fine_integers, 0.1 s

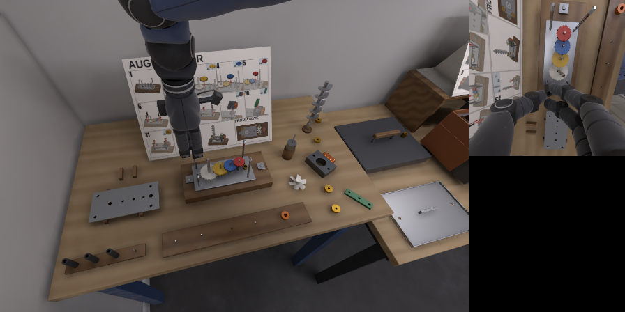R 900 -31 142, 0 0 -100, -98 19 0, 0, tips 0 -11 176, 15 14 179, -15 5 176. Base. Camera 530 34 588, 53 -28 -80, -42 -91 4
90022,-3139,14162,19965,-24228,-22,0,0,-1147,17648,1517,1389,17895,-1517,545,17577,0,0,0

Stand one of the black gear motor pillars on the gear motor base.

90264,-3002,12097,19955,-24215,-18,0,0,-502,17341,1517,308,17496,-1517,568,17621,2,4,-3
